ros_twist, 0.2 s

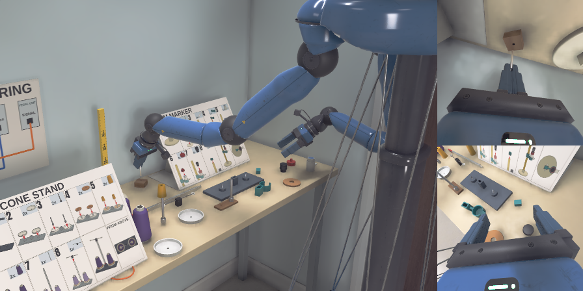R 409 -120 118, 55 55 -62, 71 -71 0, 94. L 750 350 92, 52 -2 -86, -6 100 -6, 3. Base. Camera -635 1386 822, 64 -68 -36, -73 -68 1

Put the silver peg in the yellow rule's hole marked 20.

right_twist: {linear: {x: 0.000, y: 0.000, z: 0.000}, angular: {x: 0.00, y: 0.00, z: 0.00}}
right_gripper: {position: 0.094}
left_twist: {linear: {x: -0.034, y: 0.053, z: 0.035}, angular: {x: -0.60, y: -0.12, z: 0.62}}
left_gripper: {position: 0.000}
cmd_vel: {linear: {x: 0.000, y: 0.000}, angular: {z: 0.00}}
